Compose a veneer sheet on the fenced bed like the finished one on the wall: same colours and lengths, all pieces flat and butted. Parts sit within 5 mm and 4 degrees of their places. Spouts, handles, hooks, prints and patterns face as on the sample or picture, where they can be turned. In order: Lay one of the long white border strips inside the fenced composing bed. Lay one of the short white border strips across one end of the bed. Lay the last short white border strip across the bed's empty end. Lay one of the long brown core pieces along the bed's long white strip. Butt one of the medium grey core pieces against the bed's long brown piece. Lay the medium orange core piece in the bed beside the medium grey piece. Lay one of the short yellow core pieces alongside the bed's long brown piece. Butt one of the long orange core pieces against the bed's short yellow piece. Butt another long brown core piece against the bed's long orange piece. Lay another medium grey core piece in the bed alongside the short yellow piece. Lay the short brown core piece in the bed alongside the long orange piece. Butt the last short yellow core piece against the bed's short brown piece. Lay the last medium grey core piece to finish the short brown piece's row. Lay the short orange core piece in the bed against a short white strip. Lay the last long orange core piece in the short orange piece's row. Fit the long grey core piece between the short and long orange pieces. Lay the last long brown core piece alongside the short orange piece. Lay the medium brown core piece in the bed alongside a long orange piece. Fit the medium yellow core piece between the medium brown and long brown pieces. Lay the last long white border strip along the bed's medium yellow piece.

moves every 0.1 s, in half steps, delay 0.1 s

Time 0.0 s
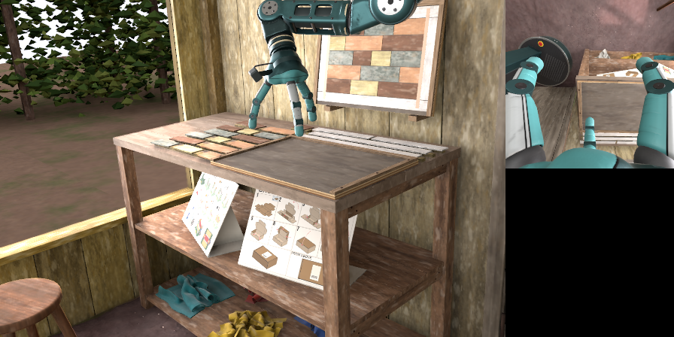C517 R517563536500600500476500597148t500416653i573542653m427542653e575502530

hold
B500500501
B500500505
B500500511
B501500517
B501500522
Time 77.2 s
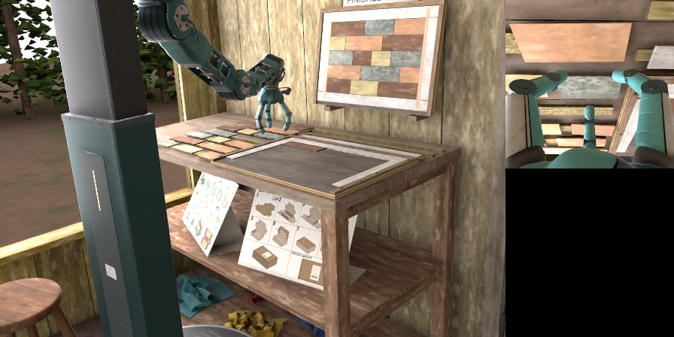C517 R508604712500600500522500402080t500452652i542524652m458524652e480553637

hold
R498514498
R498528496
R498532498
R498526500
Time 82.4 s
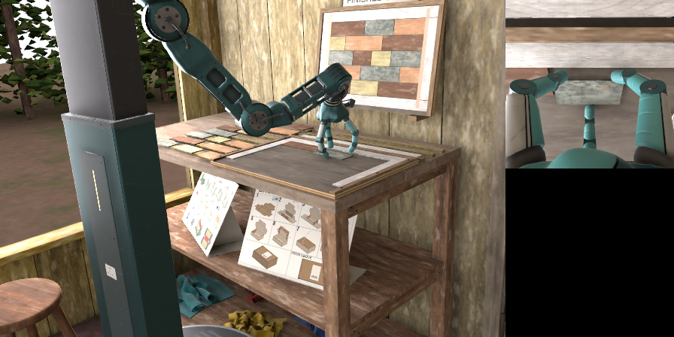C517 R556607634507600506521505402076t500453652i540523652m460523652e496570593

R520500524
R513500517
R507500507502500498500
hold
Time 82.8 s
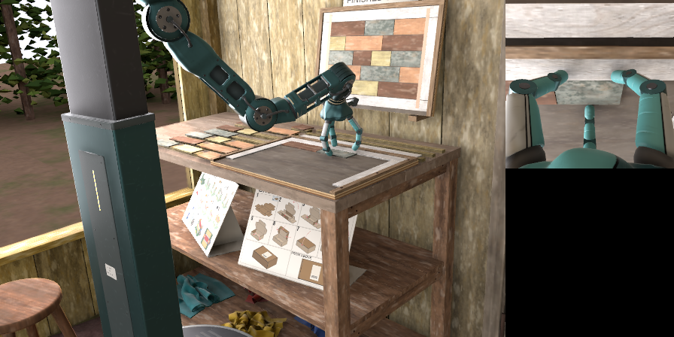C517 R559607638507600506521505402076t500453652i540523652m460523652e499568595

hold
hold
hold
R492492503t500498500i502501500m498501500
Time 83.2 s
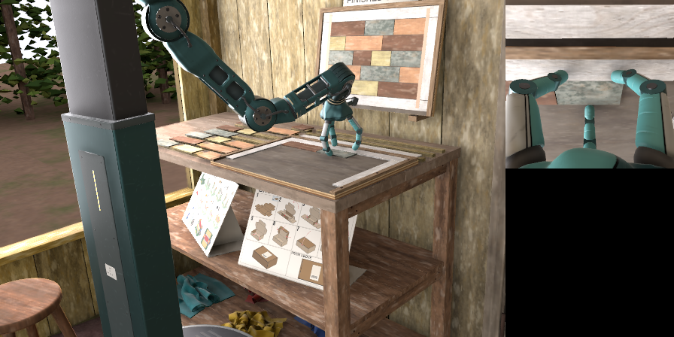C517 R559607638508599507521505402077t500453652i540523652m460523652e499568595

R481484508
R458478522500500502500
R437478537
R422486549498502502500
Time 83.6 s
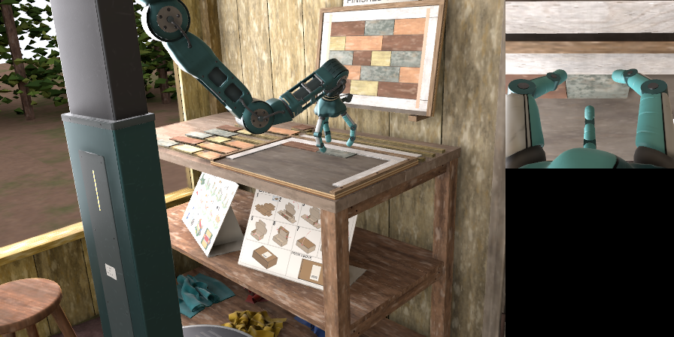C517 R553603641507599507521505402080t500452652i541524652m458524652e496569596

R414496555496502502500
R410500557496502504500
R411502559496504504500
R412502557498504504500
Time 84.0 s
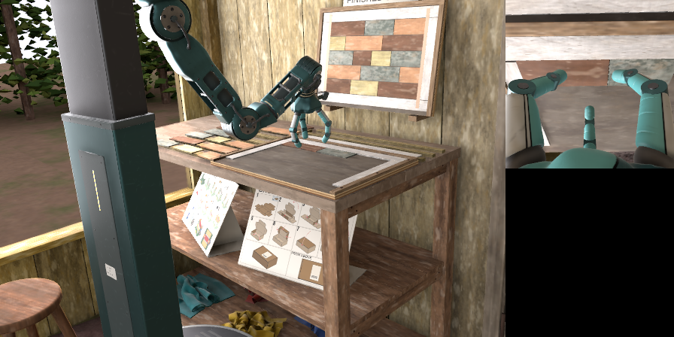C517 R535602652506600505520503402080t500452652i541524652m458524652e486574600

R412502557498502504500
R412502557498502504500
R410502557498502504500
R410502557498502504500
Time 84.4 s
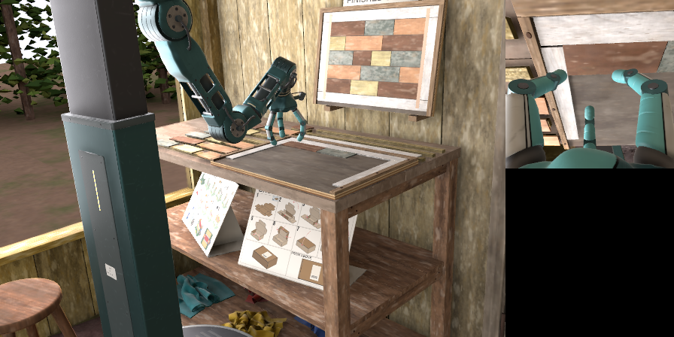C517 R516603664503600503517502402080t500452652i541524652m458524652e477577605

R412500557498502504500
R412502555496502504500
R414502555
R420506551498502502500
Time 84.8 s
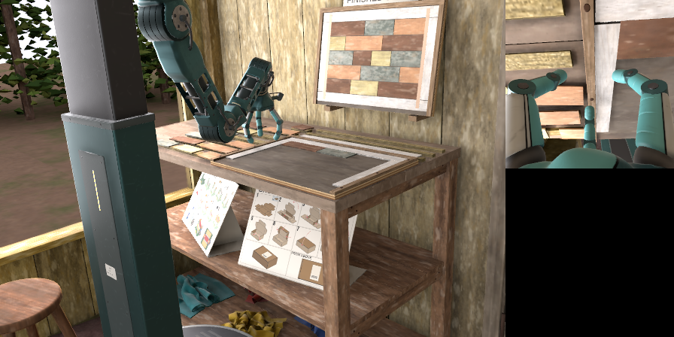C517 R497603676501600500516500401080t500452652i541524652m458524652e469578610

R433508544
R452506530
R471502518
R487500509
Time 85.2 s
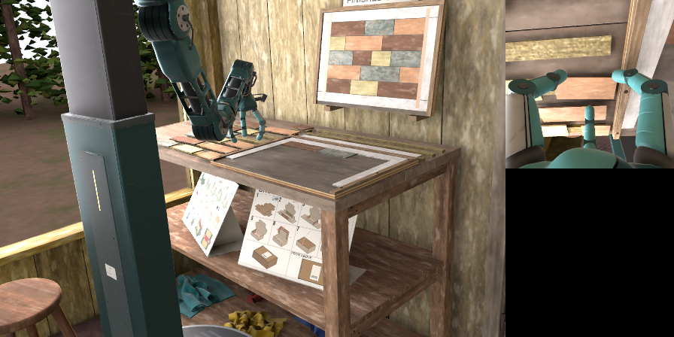C517 R484604684500600499515499401080t500452652i541524652m458524652e463578614

hold
hold
R500500500
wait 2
R500514500
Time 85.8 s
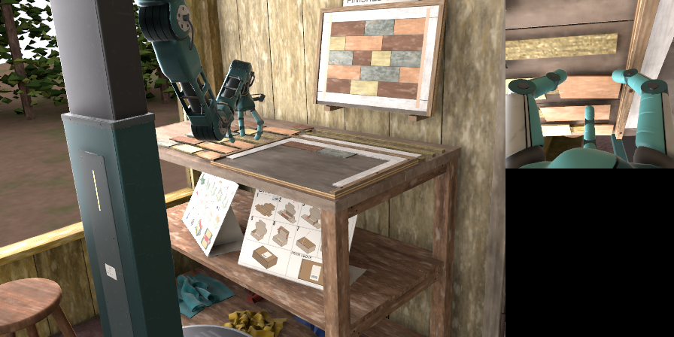C517 R483604685500600500515500401080t500452652i541524652m458524652e463578614

R500528500
R500530500
R500524500
R500514500
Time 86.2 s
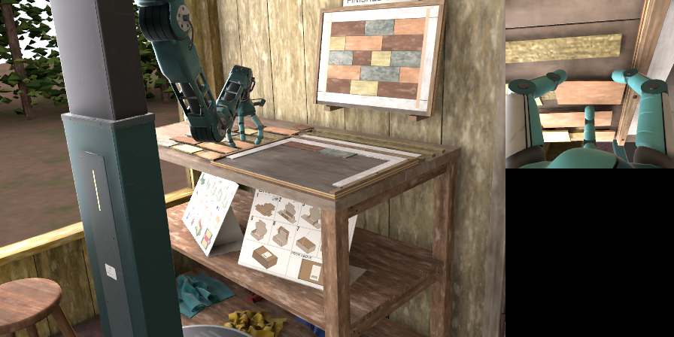C517 R483609685500600500515500401080t500452652i541524652m458524652e462578613

R500506500
hold
hold
Rt500503500i498499500m502499500
Rt500508500i493496500m507496500
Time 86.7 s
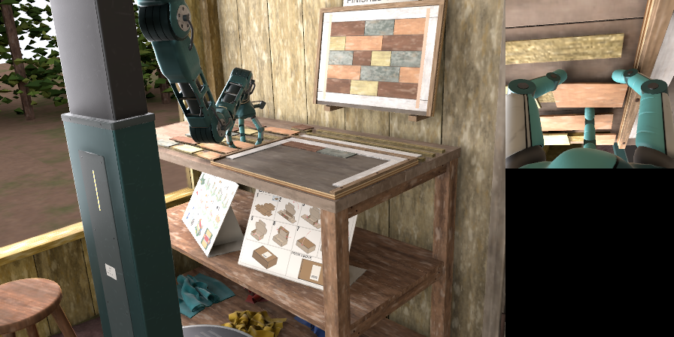C517 R483611685500600500515500401080t500452652i541524652m458524652e462579612

Rt500501500i499499500m501499500
Rt500504500i495497500m506497500
Rt500503499i495497499m505497499
hold
R500498500t500504499m505497499
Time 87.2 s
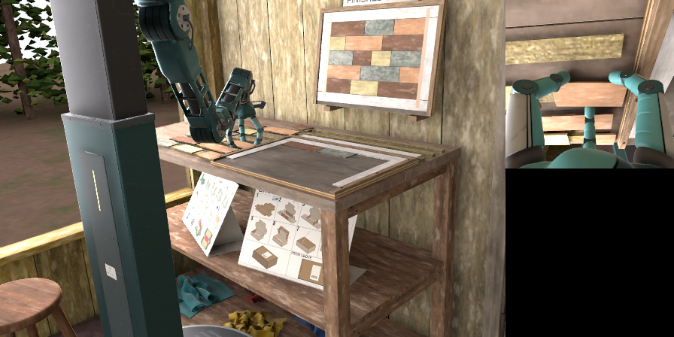C517 R483611685500600500515500401069t500457652i536521652m462522652e462579612

R500488500t500503500
R504476498
R517466487
R534464471
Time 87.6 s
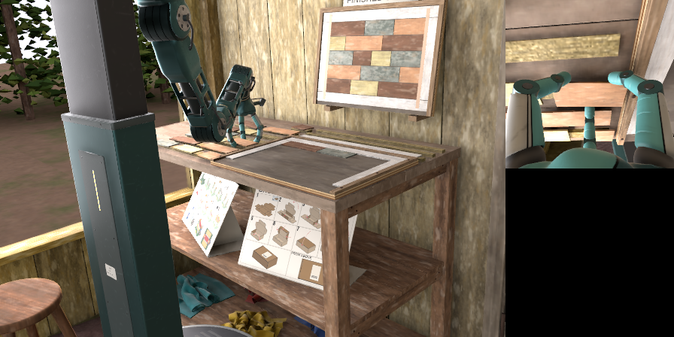C517 R483607685500600500515500401068t500458652i536521652m462522652e462578613

R556472453
R574484442
R581494433500498500500
R583498431
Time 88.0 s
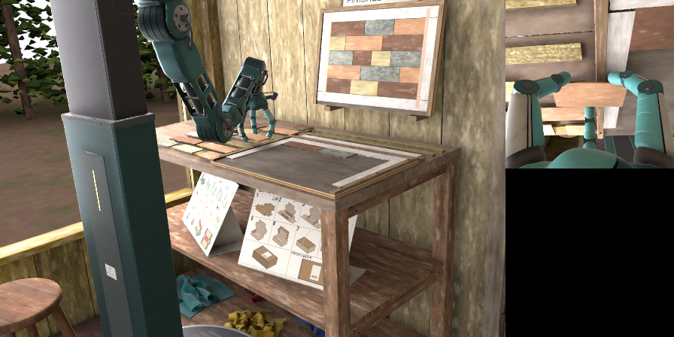C517 R496602675500600500515500401068t500458652i536521652m462522652e467578610

R585500431498498500500
R585498433498498500500
R585498433
R583500433500498500500
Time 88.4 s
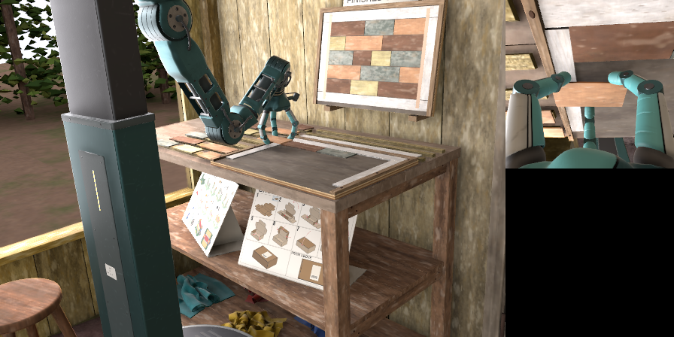C517 R514602660500600500517500401068t500458652i536521652m462522652e475578604

R583500433
R583498433500498500500
R583500431
R585500431498498498500
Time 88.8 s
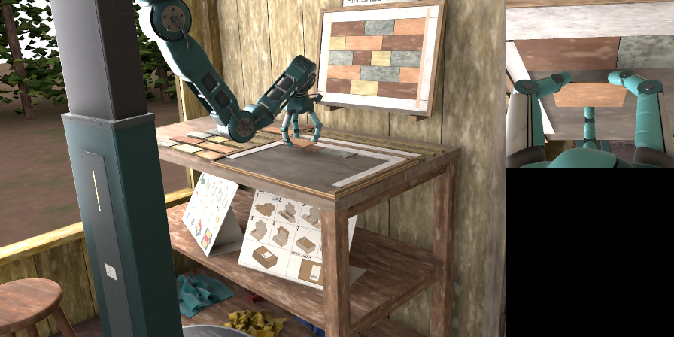C517 R532602646499600501518501402068t500458652i536521652m462522652e484576600

R583500433
R585498433500498500500
R583498433500498500500
R583498433
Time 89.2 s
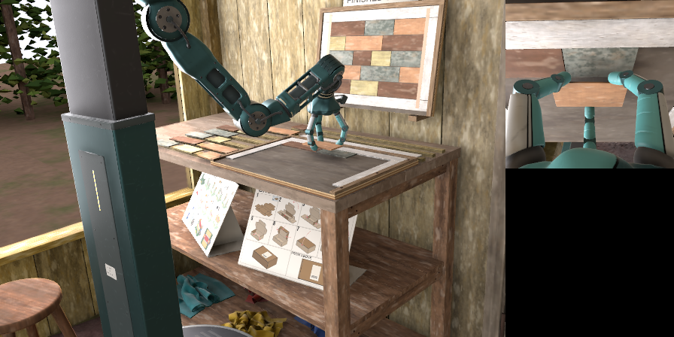C517 R550602631499600501520501402068t500458652i536521652m462522652e495571595

R583500433500498498500
R581502435
R572510442
R560516451
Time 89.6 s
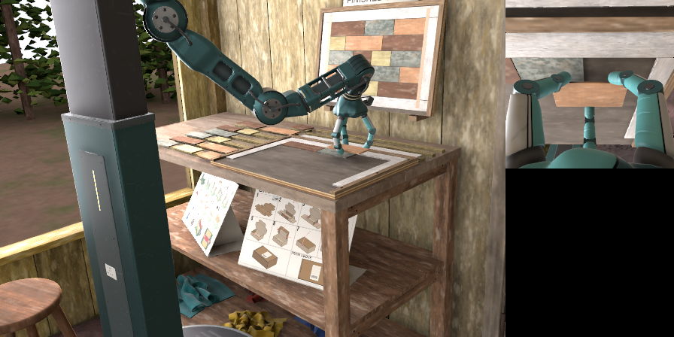C517 R567602618500600501521501402068t500458652i536521652m462522652e507562589

R541522465
R524522480
R511518491
R504512498
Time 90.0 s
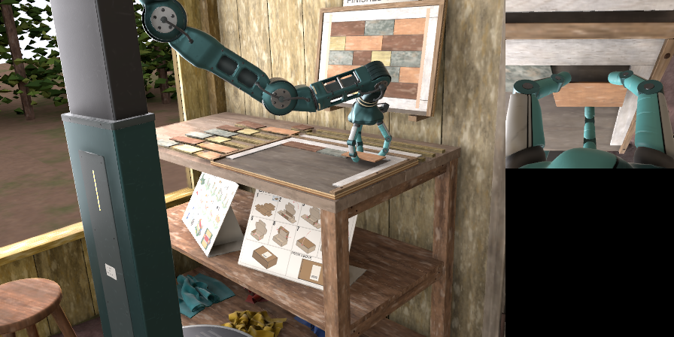C517 R575607611500600500521501402068t500458652i536521652m462522652e513556585

hold
R498502502
hold
hold
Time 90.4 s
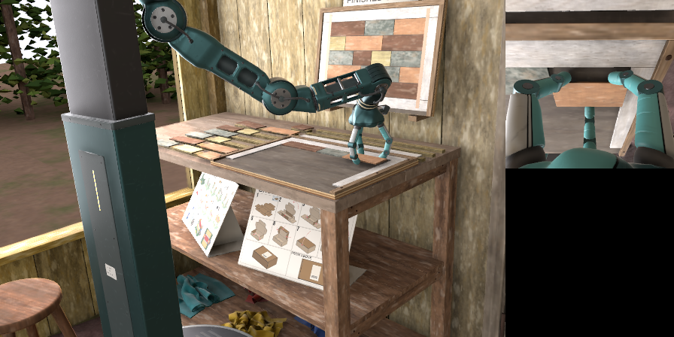C517 R575608611500600500521500402068t500458652i536521652m462522652e514555585

R500500500
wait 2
R500500500498498500500
R502500500
hold
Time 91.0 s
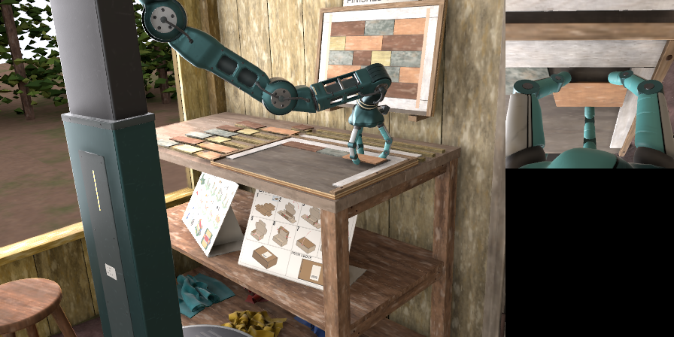C517 R575608611500600500521500402068t500458652i536521652m462522652e514555585

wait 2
Rt500501500
Rt500499500i500500501m502499500
Rt500497500i503502501m499501500
Rt500496500i504502500m498501500
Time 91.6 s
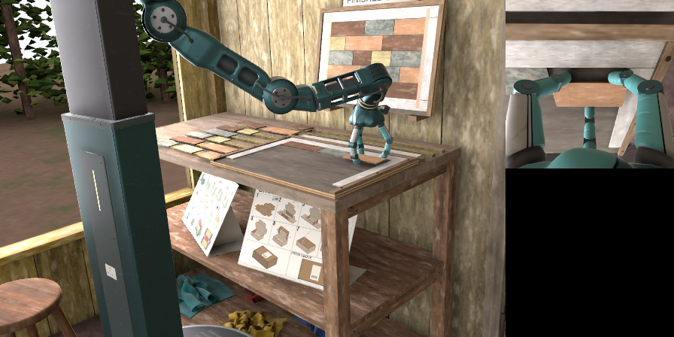C517 R575608611500600500522499402069t500458652i536521652m462522652e514555586

Ri504502500
hold
hold
hold
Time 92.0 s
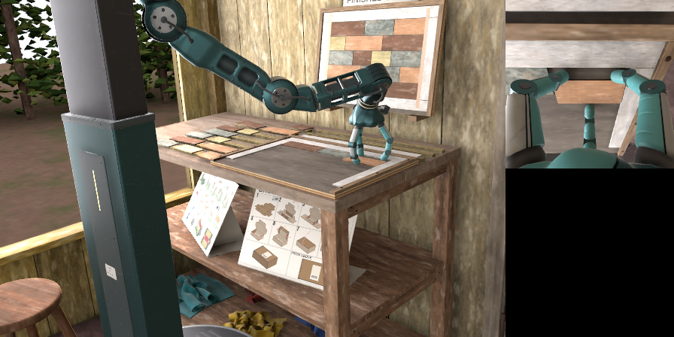C517 R575608611500600499522499402076t500454652i540523652m460523652e514555586

R500498498506500496500i499500500
R498494498513500487500
R502494502513502487500
R513496511507502493500
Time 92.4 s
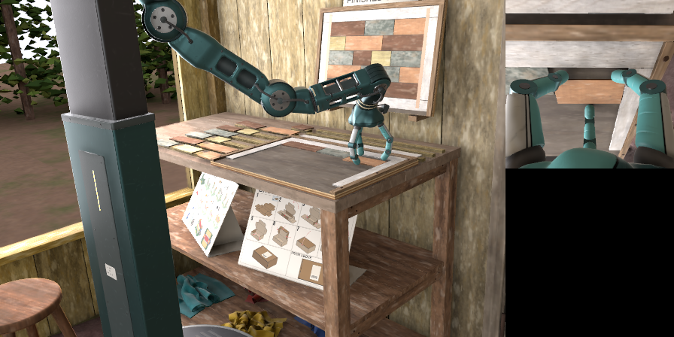C517 R576607611504600504522503402076t500454652i540523652m460523652e512558584

R520500518502500498500
R522500520
R515500515
R509500507
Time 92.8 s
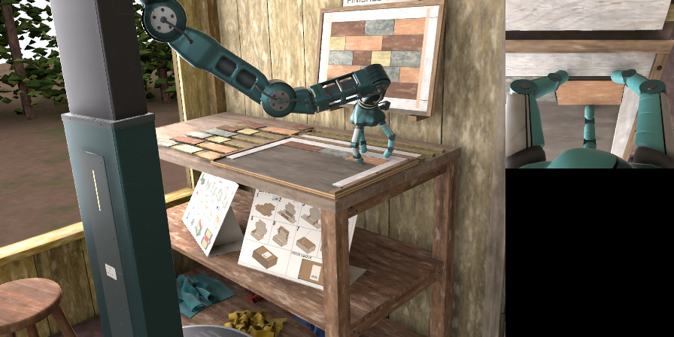C517 R579607614507600507521505402076t500454652i540523652m460523652e513556585

hold
hold
hold
R490492505t500498500i502501500m498501500
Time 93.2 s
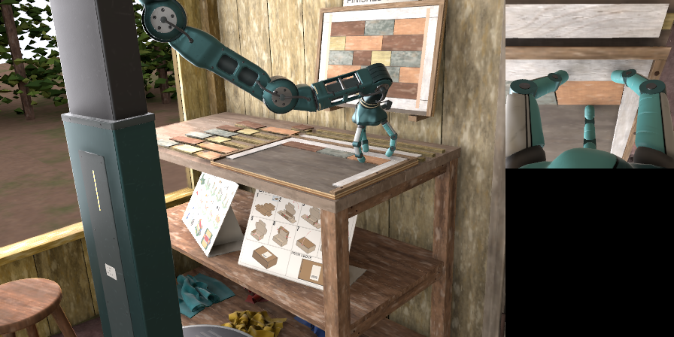C517 R580607615507599507521505402076t500454652i540523652m460523652e514555586

R479482510
R458476527
R440478547
R425488560
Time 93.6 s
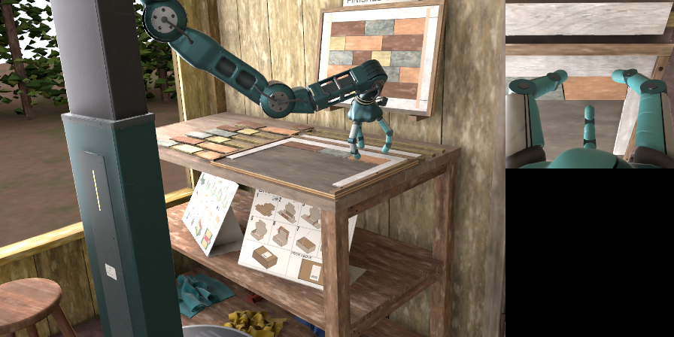C517 R574603619508599507521505402080t500452652i541524652m458524652e508561588

R417496567498500502500
R415500571498500504500
R415502571
R415502571498500502500
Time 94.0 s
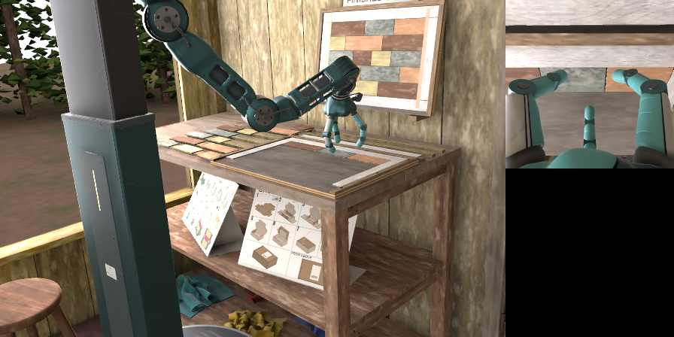C517 R556602633507600506521504402080t500452652i541524652m458524652e496570594

R413500571498500502500
R415500569
R415502569498500504500
R417502569
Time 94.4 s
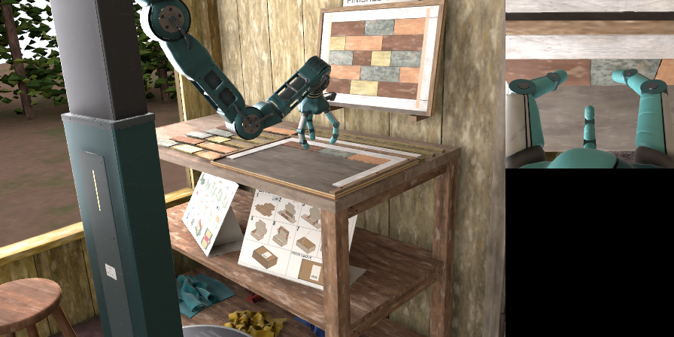C517 R540602646506600505521503402080t500452652i542524652m458524652e488574598

R415500571
R415500571500500502500
R415500569498500502500
R415502569
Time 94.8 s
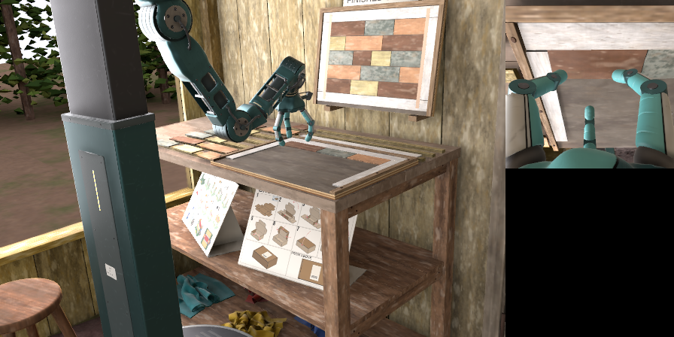C517 R522602661504600503521503402080t500452652i542524652m458524652e479577604

R415502569500500502500
R415502569500502504500
R415500571
R415500571498500502500
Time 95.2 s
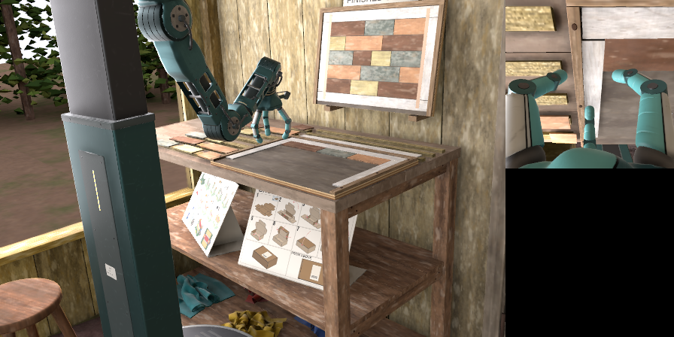C517 R504603675503600502520502402080t500452652i542524652m458524652e472577610

R415500571
R415500571500500502500
R415500569500500502500
R415500569498500502500
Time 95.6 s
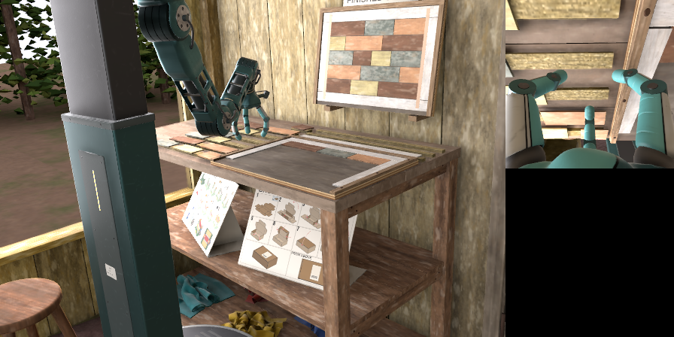C517 R486603690502600501520501402080t500452652i542524652m458524652e465575618

R417502567
R425506562500500502500
R434508554
R455504538
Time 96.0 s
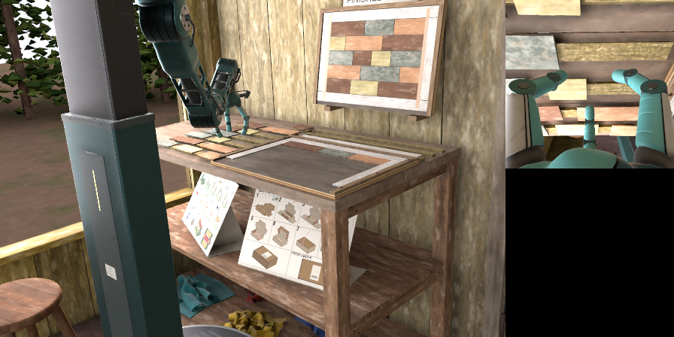C517 R468604704500600499520499402080t500452652i542524652m458524652e458570628

R472502522
R489500511
R496500504
hold
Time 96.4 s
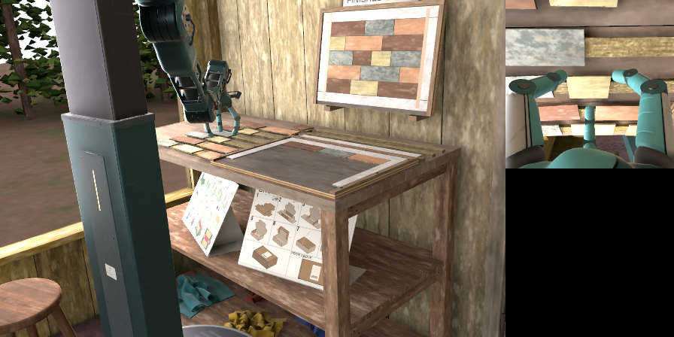C517 R461604710500600500520500402080t500452652i542524652m458524652e455568631

hold
R500514498
R500528498
R500532498
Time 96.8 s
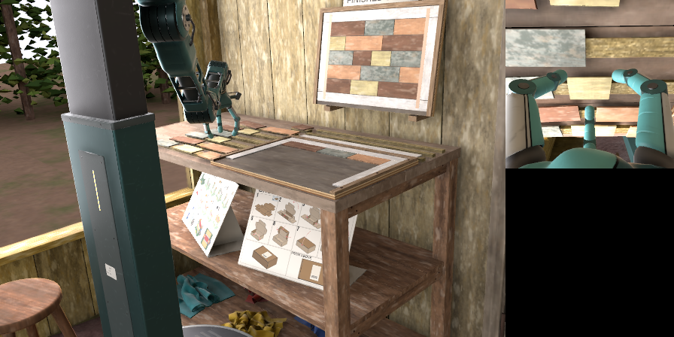C517 R461606710500600500520500402080t500452652i542524652m458524652e455568631

R500524500
R500514500
hold
hold
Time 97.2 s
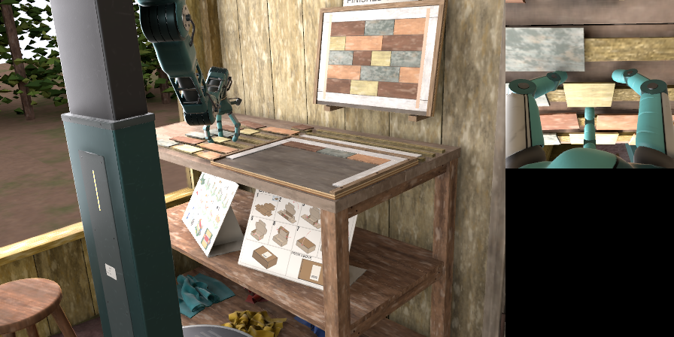C517 R461611710500600500520500402080t500452652i542524652m458524652e455569630

hold
Rt500505500i495497500m505497500
Rt500511500i491495500m510494500
Rt500503500i496498500m504498500
Rt500503499i495497499m505497499
R500494500t500503500i494497499m507496499
